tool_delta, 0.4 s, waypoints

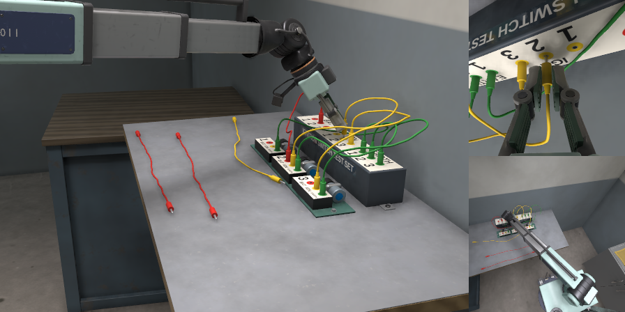R 239 363 1176, 56 82 -8, 17 -2 99, 11. Base. Camera 478, 0 35 94, 100 0 0

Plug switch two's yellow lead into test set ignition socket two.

R515499522500500500489 B500500500
